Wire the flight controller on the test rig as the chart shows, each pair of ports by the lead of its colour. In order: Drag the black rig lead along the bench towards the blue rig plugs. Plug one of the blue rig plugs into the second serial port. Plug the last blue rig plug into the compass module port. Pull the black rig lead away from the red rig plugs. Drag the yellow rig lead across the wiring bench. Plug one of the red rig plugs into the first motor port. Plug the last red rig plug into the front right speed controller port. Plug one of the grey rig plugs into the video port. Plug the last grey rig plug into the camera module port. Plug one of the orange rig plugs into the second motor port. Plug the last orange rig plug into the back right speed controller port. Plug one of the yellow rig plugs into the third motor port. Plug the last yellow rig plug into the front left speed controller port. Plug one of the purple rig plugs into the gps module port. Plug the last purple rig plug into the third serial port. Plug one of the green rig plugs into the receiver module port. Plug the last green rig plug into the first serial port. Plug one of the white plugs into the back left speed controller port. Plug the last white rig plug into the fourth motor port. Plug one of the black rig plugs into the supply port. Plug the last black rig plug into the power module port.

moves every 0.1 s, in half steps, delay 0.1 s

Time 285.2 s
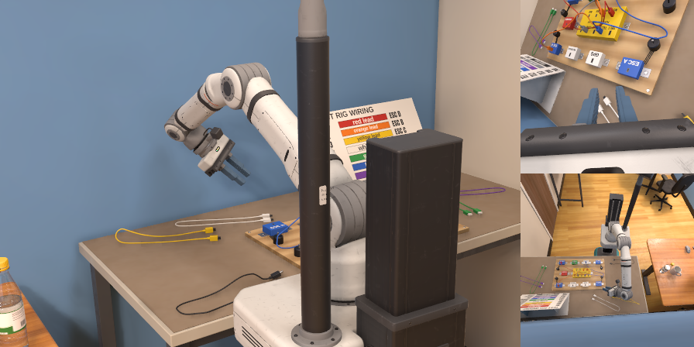C517 R482650720573568501460544419024e490570650

R390534454454466484500
R398552457458468485500
R413570462461472488500
R440582470465476488500
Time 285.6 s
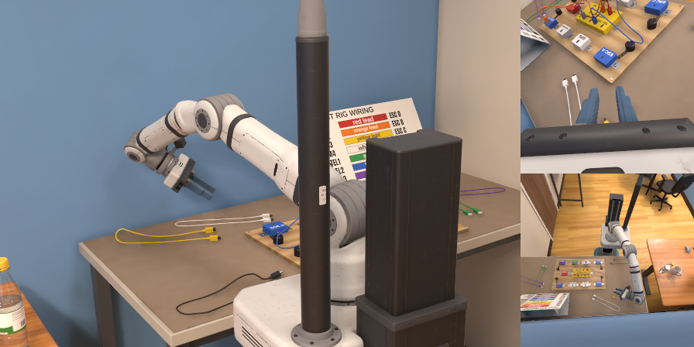C517 R460658711580559499486518403024e474587648

R467584480473482492500
R492576489483488495500
R505562495490494496500
R509536497
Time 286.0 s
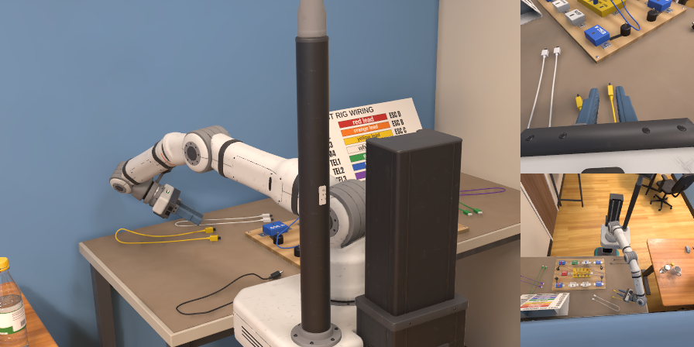C517 R454675707584555499498501400024e467605647

R504514501
hold
hold
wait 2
R500498498
